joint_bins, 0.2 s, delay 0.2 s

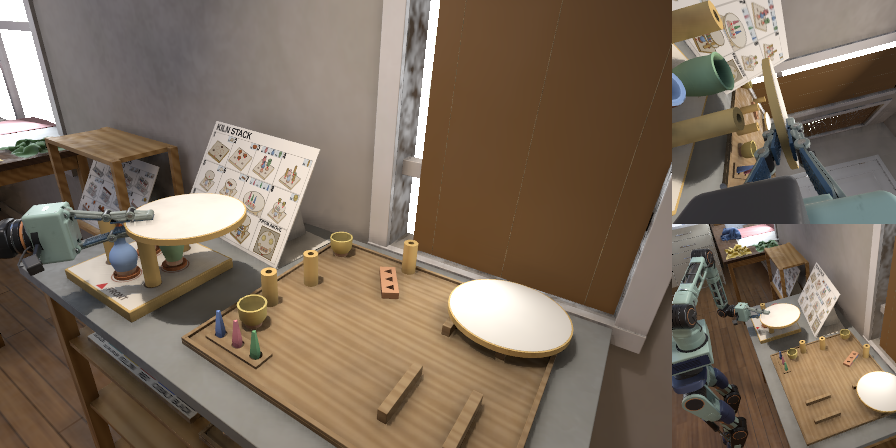R joints -64 68 -1 111 -78 92 87, 424 172 187, 78 -62 4, -2 4 100, 12. Torso joints 426. Base. Camera 52 -542 539, 73 52 -44, 59 -81 2

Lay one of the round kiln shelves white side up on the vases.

121 131 130 107 129 135 111 0 128 128 128 128
